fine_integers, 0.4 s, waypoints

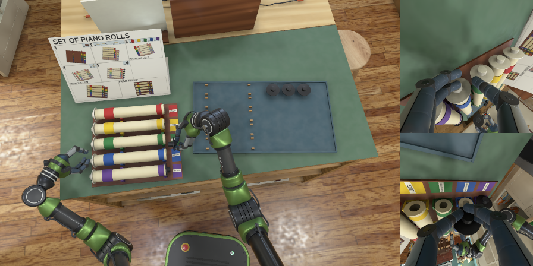R 581 180 99, -41 44 -80, -86 -46 19, 8, tips 0 -14 146, 12 3 145, -12 19 147. L 492 551 50, 54 -40 -75, 81 0 59, 18, tips 0 18 145, 12 -17 146, -12 -17 146. Base. Camera 290 58 1194, 29 4 -95, 11 -99 0
58101,18041,9891,-23925,15333,9252,763,0,-1380,14551,1151,321,14500,-1152,1864,14673,49195,55112,5018,18250,15915,2014,1783,0,1824,14545,1152,-1682,14643,-1151,-1656,14605,0,0,0

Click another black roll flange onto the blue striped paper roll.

56282,17980,5470,-25135,17176,9594,0,0,-1012,14448,1151,297,14502,-1151,1125,14456,49192,55117,5023,18250,15915,2014,1798,0,1773,14500,1152,-1710,14646,-1152,-1695,14653,4,-9,1
